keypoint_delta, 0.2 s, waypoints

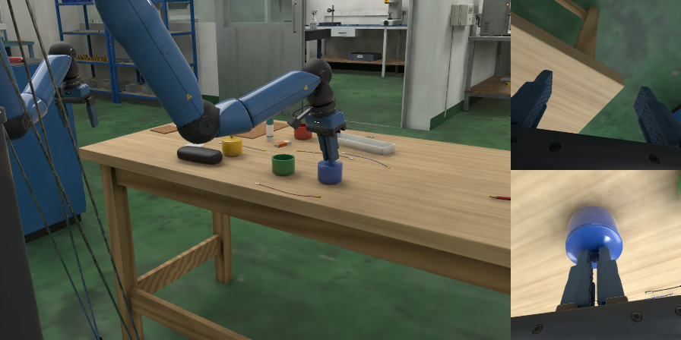R 187 378 1250, 20 97 17, -64 0 77, 10. L -574 345 1579, 5 98 17, -97 0 26, 94. Base. Camera 451, -1 31 95, 100 3 0

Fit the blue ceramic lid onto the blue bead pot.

R500501499493499508505499493 L500500500
